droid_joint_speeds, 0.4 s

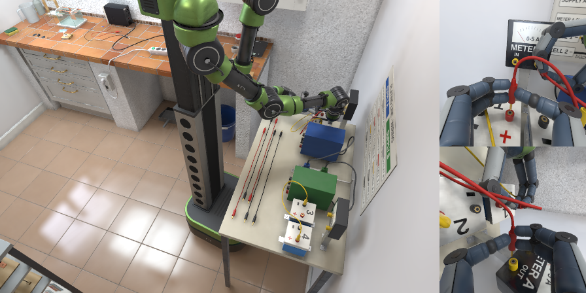R joints -46 35 50 8 -75 -57, 470 336 173, -12 79 -61, -17 59 79, 4, tips 0 -12 128, 12 11 130, -12 9 130. L joints 53 -19 80 97 -79 -30, 433 374 151, 96 28 0, 28 -96 0, 5, tips 0 11 126, 12 -11 130, -12 -11 130. Torso joints 836. Base. Camera 531 -876 1180, -34 56 -76, 87 48 -4

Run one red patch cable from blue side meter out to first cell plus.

[0.02, 0.04, -0.06, -0.03, 0.06, -0.07, 1.00, 0.000, 0.000, 0.000, 0.000, 0.000, 0.000, 0.000, 0.000, 0.000, -0.02, 0.05, -0.13, 0.03, 0.01, -0.08, 1.00, 0.000, 0.000, 0.000, 0.000, 0.000, 0.000, 0.000, 0.000, 0.000, 0.000, 0.000, 0.000, 0.000]
